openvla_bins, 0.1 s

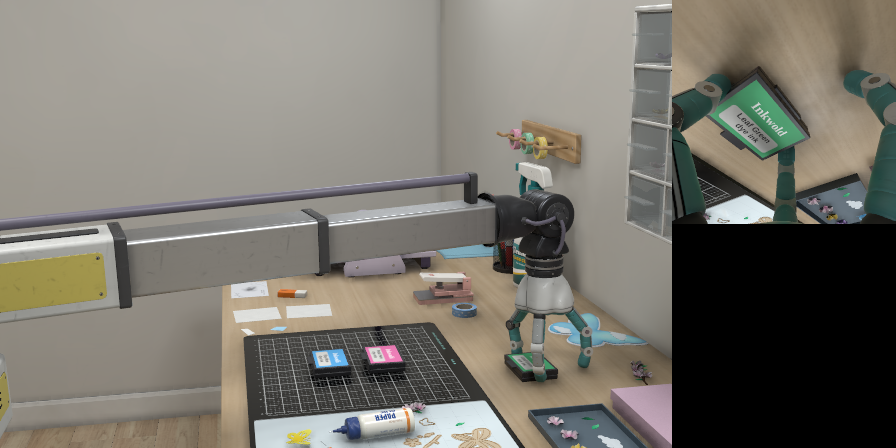R 339 225 1352, 5 98 18, 58 12 -81, 95, tips 0 -58 147, 55 32 147, -38 25 148. Camera 548, -3 -97 -22

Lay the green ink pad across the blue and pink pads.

128 120 126 127 128 127 143 128 128 128 128 128 128 128 127 128
